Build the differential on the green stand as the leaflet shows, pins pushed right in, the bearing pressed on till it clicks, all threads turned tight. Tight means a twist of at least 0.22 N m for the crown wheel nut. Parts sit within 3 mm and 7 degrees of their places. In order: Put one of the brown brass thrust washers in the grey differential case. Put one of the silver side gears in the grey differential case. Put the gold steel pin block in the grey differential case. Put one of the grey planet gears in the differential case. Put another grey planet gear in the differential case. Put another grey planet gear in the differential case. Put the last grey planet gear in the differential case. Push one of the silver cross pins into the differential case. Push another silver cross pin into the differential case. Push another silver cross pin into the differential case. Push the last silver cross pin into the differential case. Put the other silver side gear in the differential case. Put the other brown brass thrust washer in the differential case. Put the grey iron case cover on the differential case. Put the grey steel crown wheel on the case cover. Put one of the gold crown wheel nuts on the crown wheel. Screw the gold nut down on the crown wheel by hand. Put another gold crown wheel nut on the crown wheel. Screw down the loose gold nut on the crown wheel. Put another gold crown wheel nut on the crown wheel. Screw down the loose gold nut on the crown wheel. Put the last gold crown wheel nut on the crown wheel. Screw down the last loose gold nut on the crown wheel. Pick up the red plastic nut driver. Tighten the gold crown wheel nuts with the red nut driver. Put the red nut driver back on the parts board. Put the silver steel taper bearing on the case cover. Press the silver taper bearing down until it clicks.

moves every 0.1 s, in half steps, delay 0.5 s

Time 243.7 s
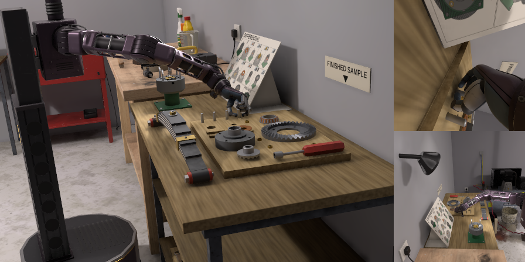C518 R530622661498574433600500497005t514527591i515552592m505536562r492534556l482533550e451557670

Rt501506498i501496496m500500498r500500498l500500498
Rt501508497i502494495m500500497
Ri501494496r500500497l501500498
Rt501506498i501493496m500500497l501500498
Rt500506498m500500497r500500498
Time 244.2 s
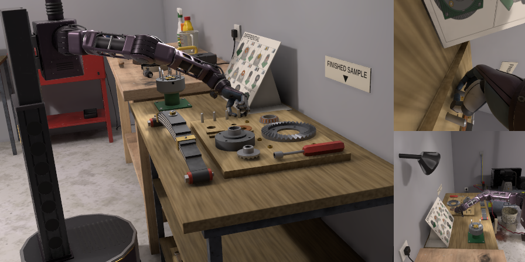C518 R530622661498574433600500497005t514524591i515546593m505536562r492534556l482533550e451557670

Rr500500498l500500498
Rm500500497r500500498l500500498
R497498499r500500498
hold
Rm500501498r500500498l500501498
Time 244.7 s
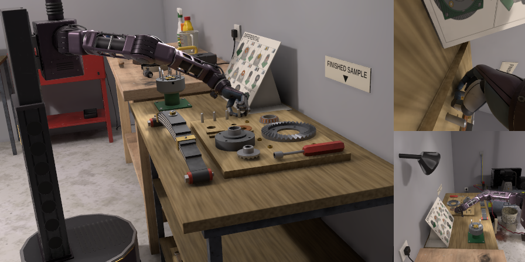C518 R530622661498574433600500497001t515528590i516546592m505536558r492534553l483533548e451557670

R496492502
R496484502
R496474502m500501499r500501499l500501499
R496470502
R498476501508498498500
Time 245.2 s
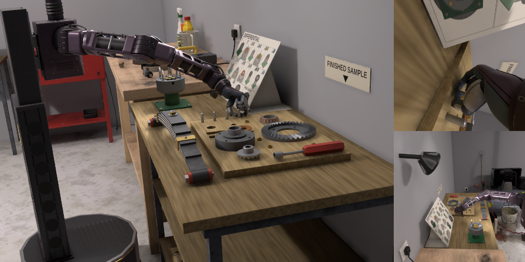C518 R530622661498574433600500497001t515528590i516546592m505536555r492534550l482533545e451557670

R498488496520500499500
R497494490531500500500t501507496i500494497r499501499l500501499e485488469
R497496488536500501500e484490468
R497498488537500498500e482494467
R497498488537500498500
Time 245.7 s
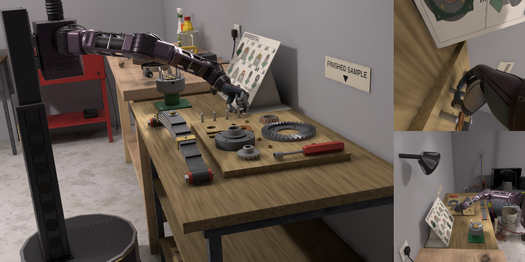C518 R530617661498575433600500497002t515528591i517545591m505538553r492534548l482535544e450554667

R497498488538500500500
R497500488538500500500
R497500490537500498500
R497500488537500498500
R498502487535500499500
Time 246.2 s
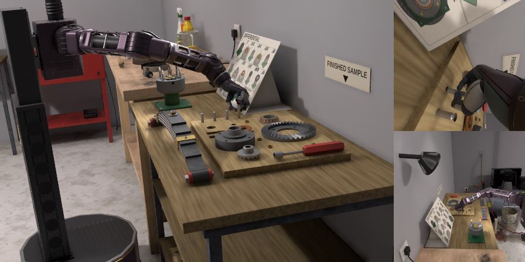C518 R530617659499590457600500498002t515528590i516546592m505538553r491535547l482536543e446552659

R498504487528500498500
R497508488519500498500
R496514491
R497518493
R498520496
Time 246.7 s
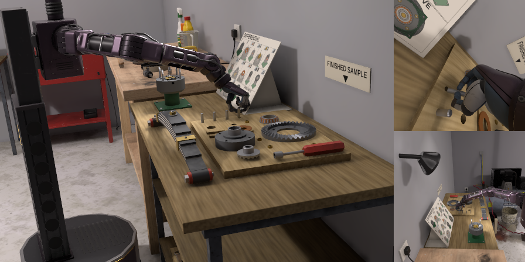C518 R530618657499599489600500498002t515528590i516546592m505538553r491535547l482536543e443554654

R496514497t501503498i501497498
Rt500500501i500499500
R496502500t500498500i500502500
Rt499496500i499504500
Rt500496500
